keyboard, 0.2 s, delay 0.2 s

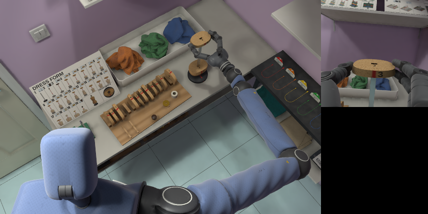R 146 1327 1056, -54 -1 84, 84 -2 54, 102, tips 0 -67 177, 15 57 178, -15 60 178. Base. Camera 1668, -5 89 45, 100 5 0

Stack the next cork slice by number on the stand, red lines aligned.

> f5 x15
